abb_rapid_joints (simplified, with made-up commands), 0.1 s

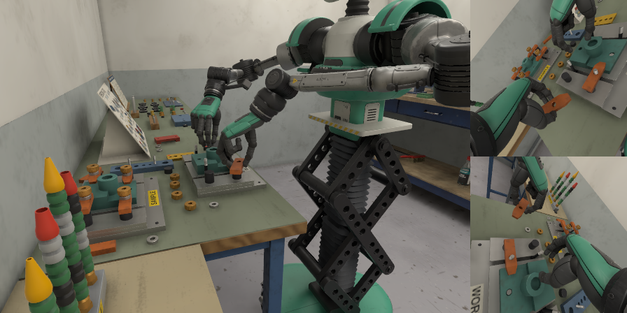R joints 62 51 -70 114 63 -54 11, 456 -61 131, 4 4 -100, 63 77 6, 38, tips 15 20 125, 24 73 126, 6 74 125, -10 40 65, -22 39 60. L joints 74 62 -87 126 50 -56 46, 427 122 122, 0 1 -100, -88 47 0, 21, tips 15 -30 124, 24 -66 125, 6 -66 125, -10 -43 56, -22 -42 50. Torso joints 343. Base. Camera 650 775 381, -29 -90 -33, -95 32 -1
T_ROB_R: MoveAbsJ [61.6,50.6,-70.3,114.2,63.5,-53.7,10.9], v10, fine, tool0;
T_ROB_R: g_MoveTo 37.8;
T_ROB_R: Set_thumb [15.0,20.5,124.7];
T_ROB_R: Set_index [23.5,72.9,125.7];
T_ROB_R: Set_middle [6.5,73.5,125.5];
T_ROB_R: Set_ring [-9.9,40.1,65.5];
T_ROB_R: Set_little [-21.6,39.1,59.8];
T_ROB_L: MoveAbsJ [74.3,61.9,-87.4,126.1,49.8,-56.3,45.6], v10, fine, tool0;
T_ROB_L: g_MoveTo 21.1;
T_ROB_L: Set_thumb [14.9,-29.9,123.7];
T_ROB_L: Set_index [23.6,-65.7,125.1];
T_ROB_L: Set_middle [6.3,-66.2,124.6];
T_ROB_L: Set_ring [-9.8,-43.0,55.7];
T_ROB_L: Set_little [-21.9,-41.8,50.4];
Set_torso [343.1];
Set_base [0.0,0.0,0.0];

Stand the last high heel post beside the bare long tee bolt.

T_ROB_R: MoveAbsJ [59.2,60.6,-68.4,118.8,69.2,-50.9,5.2], v400, fine, tool0;
T_ROB_R: g_MoveTo 38.0;
T_ROB_R: Set_thumb [15.0,20.2,124.7];
T_ROB_R: Set_index [23.5,73.0,125.7];
T_ROB_R: Set_middle [6.4,73.6,125.4];
T_ROB_R: Set_ring [-10.0,40.2,65.4];
T_ROB_R: Set_little [-21.4,39.1,59.8];
T_ROB_L: MoveAbsJ [74.4,51.0,-85.7,122.6,44.3,-67.0,59.4], v500, fine, tool0;
T_ROB_L: g_MoveTo 6.6;
T_ROB_L: Set_thumb [16.2,-45.5,119.2];
T_ROB_L: Set_index [22.5,-56.9,122.7];
T_ROB_L: Set_middle [5.6,-60.1,122.6];
T_ROB_L: Set_ring [-9.9,-43.2,55.6];
T_ROB_L: Set_little [-21.6,-41.8,50.3];
Set_base [0.1,0.1,0.0];
